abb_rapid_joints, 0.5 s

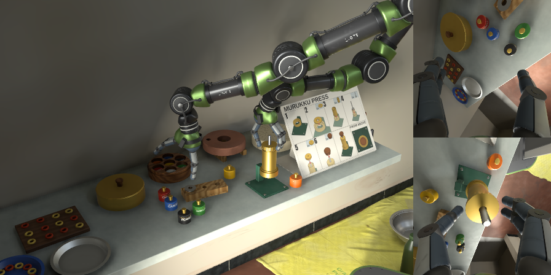R joints -43 29 62 -25 -71 -125, 532 154 194, -15 2 -99, -98 14 15, 69, tips 0 -43 146, 12 43 147, -12 42 146. L joints 23 56 19 -5 -86 -23, 733 484 240, 48 0 -88, -88 0 -48, 126, tips 0 75 145, 12 -74 147, -12 -74 147. Torso joints 827. Base. Camera -75 1693 1061, 44 -78 -45, -88 -48 -4
T_ROB_R: MoveAbsJ [-42.5,29.0,61.8,-25.3,-71.4,-125.2], vmax, fine, tool0;
T_ROB_R: g_MoveTo 68.8;
T_ROB_R: Set_thumb [0.0,-43.5,145.9];
T_ROB_R: Set_index [11.5,42.8,146.8];
T_ROB_R: Set_middle [-11.5,42.0,146.4];
T_ROB_L: MoveAbsJ [23.3,56.4,19.5,-4.5,-86.3,-22.6], vmax, fine, tool0;
T_ROB_L: g_MoveTo 126.1;
T_ROB_L: Set_thumb [0.0,75.2,145.4];
T_ROB_L: Set_index [11.5,-74.1,146.5];
T_ROB_L: Set_middle [-11.5,-74.1,146.5];
Set_torso [827.0];
Set_base [0.0,0.0,0.0];

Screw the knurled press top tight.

T_ROB_R: MoveAbsJ [-40.4,26.1,66.6,-6.2,-60.7,-168.0], vmax, fine, tool0;
T_ROB_R: Set_thumb [0.0,-43.4,146.0];
T_ROB_R: Set_index [11.5,42.6,146.9];
T_ROB_R: Set_middle [-11.5,41.9,146.1];
T_ROB_L: MoveAbsJ [23.3,56.0,20.6,-4.5,-86.9,-22.7], vmax, fine, tool0;
Set_torso [825.9];
Set_base [0.2,0.1,0.0];
